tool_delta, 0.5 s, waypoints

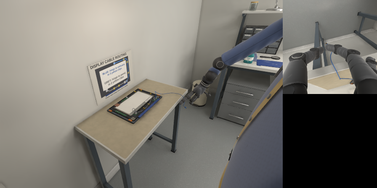R 355 685 958, -39 91 13, -73 -22 -64, 66, tips 0 -30 177, 15 -4 167, -15 122 159. Base. Camera 1468, -3 52 85, 100 5 0

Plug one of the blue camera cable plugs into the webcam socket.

R498509522502510471499t500500499i500500500m500500500 B500500500
